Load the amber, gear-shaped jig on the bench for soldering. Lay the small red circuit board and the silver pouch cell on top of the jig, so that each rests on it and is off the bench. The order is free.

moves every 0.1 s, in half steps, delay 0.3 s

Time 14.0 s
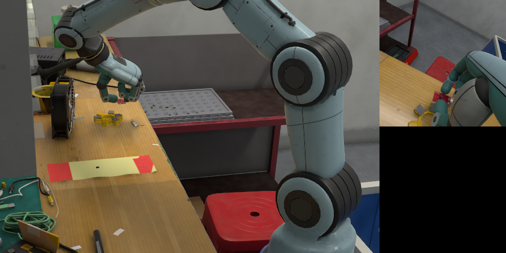C525 R466664632495598519596500527007t521537627i521570630m507553580r488549572l475548564e518563548

hold
R493504508
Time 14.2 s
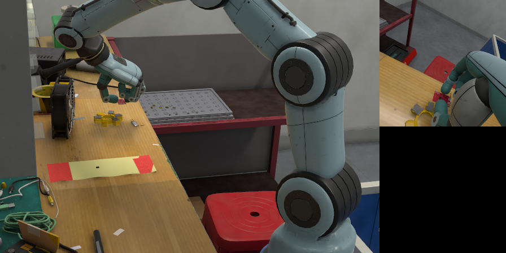C525 R466664631495598518596500526007t521537627i521570630m507553580r488549572l475548564e518563548

R485510515
R476520523500498500500
R470526525
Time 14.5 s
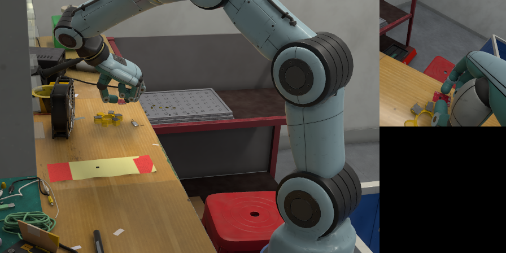C525 R466664631495598518596500526007t521537627i521570630m507553580r488549572l475548564e518563549

R470530525
R475532521500498500500
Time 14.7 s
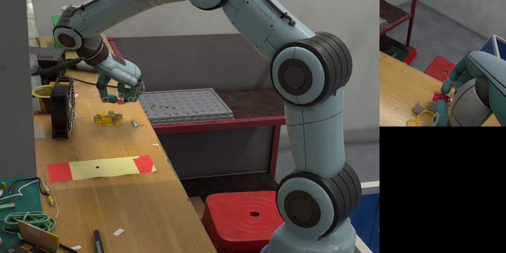C525 R464665633495598518596500526007t521537627i521570630m507553580r488549572l475548564e516565550

R483532514
R490528510
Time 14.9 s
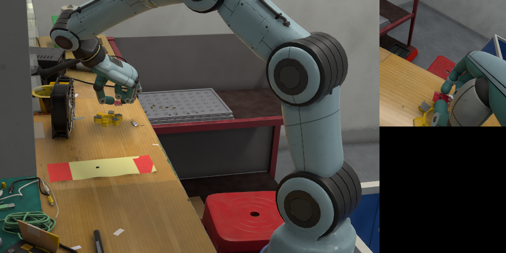C525 R462667635495598518596500527007t521537627i521570630m507553580r488549572l475548564e514567552

R495524504
R498516504
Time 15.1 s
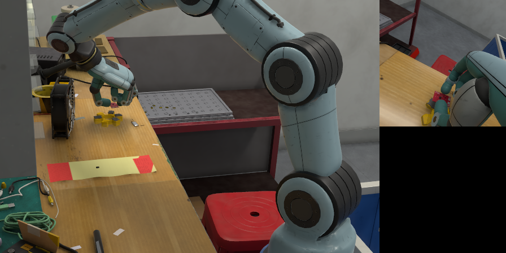C525 R460670637495598518596500528007t521537627i521570630m507553580r488549572l475548564e511569554

R500508500
hold
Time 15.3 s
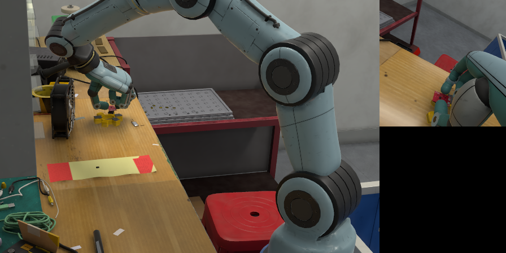C525 R459672638495598518596499528007t521537627i521570630m507553580r488549572l475548564e510570555

R500502500
hold
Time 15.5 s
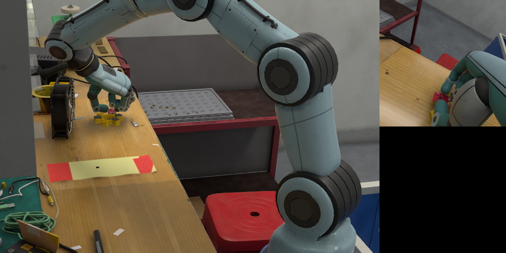C525 R459674638495598518596500528007t521537627i521570630m507553580r488549572l475548564e510571555

hold
Rt500501500i500499500
